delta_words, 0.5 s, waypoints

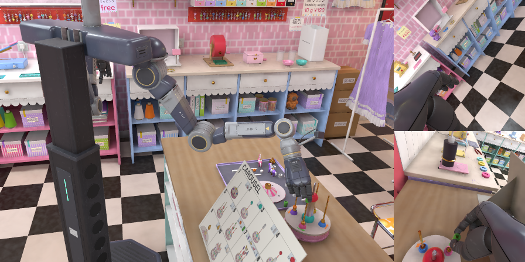R 388 690 926, 37 93 -1, -10 3 -99, 2, tips 15 34 125, 16 58 126, 7 43 68, -10 41 61, -21 41 55. L -469 569 1752, 0 100 -1, -16 -1 -99, 96, tips 15 12 123, 21 -106 124, 4 -106 125, -13 -107 122, -28 -104 102. Base. Camera 858, 1 44 90, 100 -3 0

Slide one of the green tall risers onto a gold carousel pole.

R down 58 tipaway 0 close 2t501505499i501495499m500500500r500500500l501500500 B500500500
